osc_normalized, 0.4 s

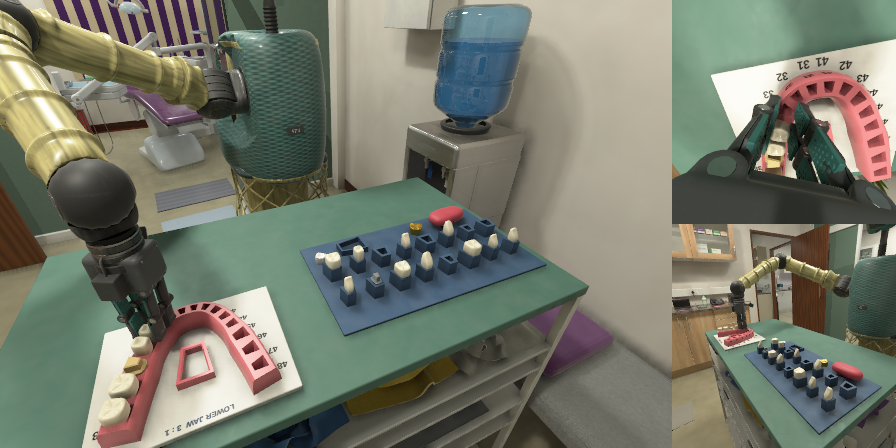R 791 -466 66, 0 0 -100, 48 87 0, 21. Base. Camera 1250 -351 478, -76 36 -54, 44 90 -2

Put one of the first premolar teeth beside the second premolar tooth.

[-0.001, 0.001, 0.004, -0.002, -0.004, -0.001, 0.44, 0.000, 0.000, 0.000]
